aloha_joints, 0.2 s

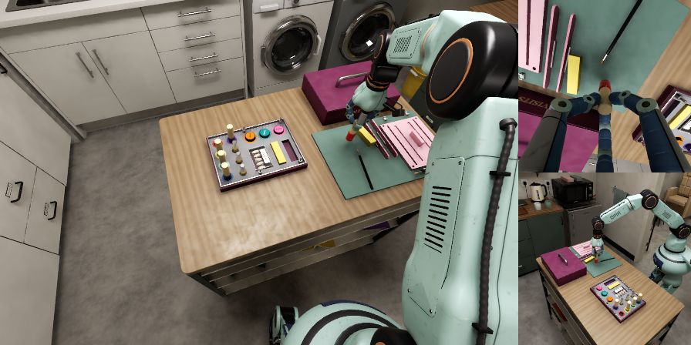R joints 3 45 73 0 57 -108, 611 -28 118, 0 0 -100, -27 96 1, 15, tips 0 -15 146, 14 8 146, -13 8 145. Torso joints 313. Base. Head 7 59. Camera 38 216 701, 51 7 -85, 12 -99 0
[0.044, 0.784, 1.276, 0.008, 0.999, -1.889, 0.10, 0.000, -0.015, 0.146, 0.014, 0.008, 0.146, -0.013, 0.008, 0.145, 0.313, 0.000, 0.000, 0.000, 0.124, 1.024]

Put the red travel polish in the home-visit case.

[0.042, 0.780, 1.280, 0.006, 0.997, -1.885, 0.00, 0.000, 0.000, 0.138, -0.004, -0.003, 0.135, 0.004, -0.002, 0.135, 0.313, -0.009, 0.017, -0.002, 0.124, 1.024]
